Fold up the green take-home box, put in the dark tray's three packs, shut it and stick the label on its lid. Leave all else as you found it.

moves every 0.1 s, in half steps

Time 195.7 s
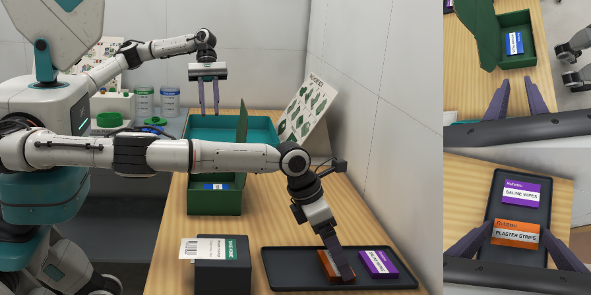C519 R568636453547588503506500400110e461573443 L494593593509583446400506493032e419556653

R500520500
hold
hold
R500498500500502500497
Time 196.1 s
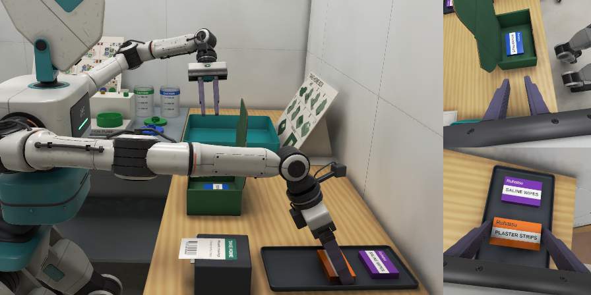C519 R567638453547588503506500400110e461574443 L494593593509583446400506493032e419556653

hold
hold
hold
R500500500500498500497
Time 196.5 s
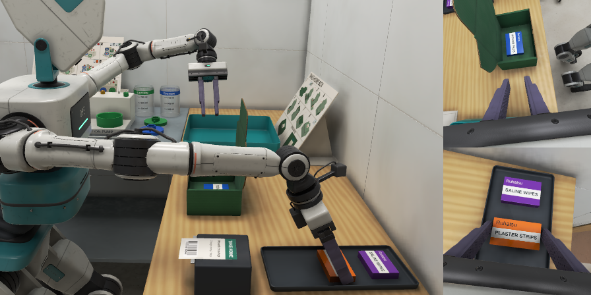C519 R567638453547588503506500400104e461574443 L494593593509583446400506493032e419556653

hold
R500502500500500500497
hold
R500500500500500500497
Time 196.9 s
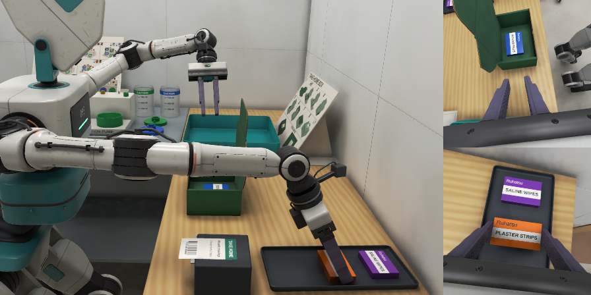C519 R568638453547588503506500400100e461574443 L494593593509583446400506493032e419556653

hold
hold
R500500500500500500497
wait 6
R498468502
R494436503
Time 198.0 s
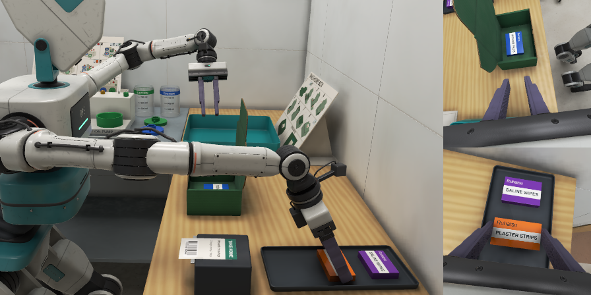C519 R567636453547588503506500400099e461573442 L494593593509583446400506493032e419556653

R477420507
R456422514500502500500
R443424517
R437434522
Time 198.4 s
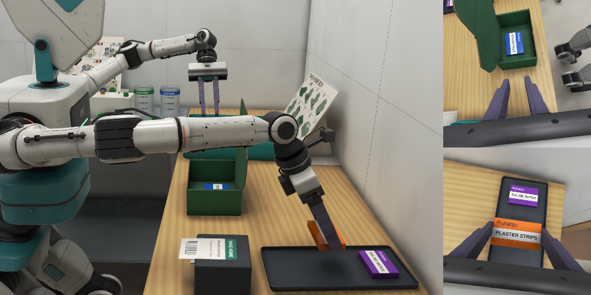C519 R559618456547588503505500400099e455561433 L494593593509583446400506493032e419556653

R424458526e454454451
R413482531500502502500
R405496532
R403502533
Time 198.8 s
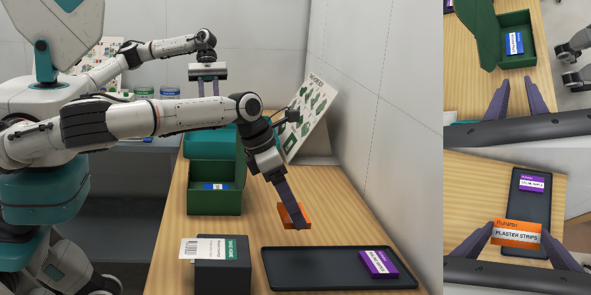C519 R541612462548588502504500400099e444553422 L494593593509583446400506493032e419556653

R403504533
R404504536502502502500
R408504538
R414504543e478486487
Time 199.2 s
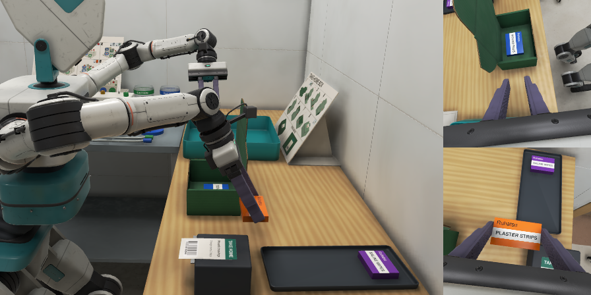C519 R520613470548588502503500400099e436552415 L494593593509583446400506493032e419556653

R426504553500500502500e492480503
R443504563e509478521
R461506578e527474542
R474506589
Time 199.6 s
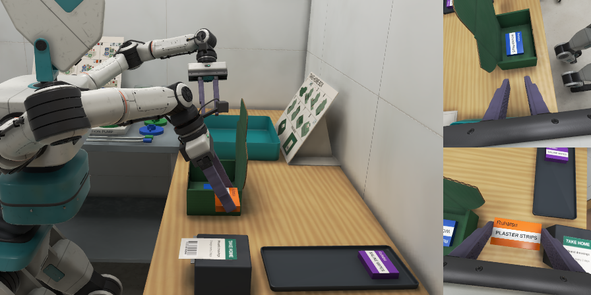C519 R507614483547588501503500400099e437546418 L494593593509583446400506493032e419556653

R483506599
R488506601
R492504602
R492504602e536480590
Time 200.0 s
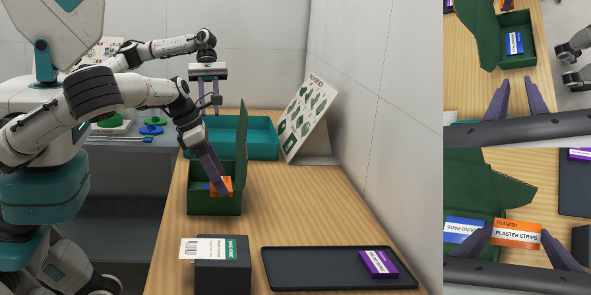C519 R504615505547588501503499400099e447542435 L494593593509584446400506493032e419556653

R490504604e530482593
R490504604e526490592
R492506602
R493508596
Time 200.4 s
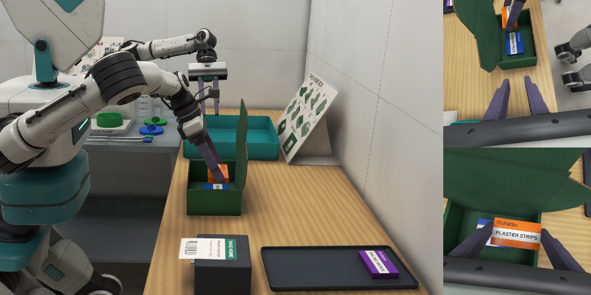C519 R502616528546589501503499400099e453539456 L494593593509584446400506493032e419556653

R494526572
R496548544
R499564520
R499570506502500498512
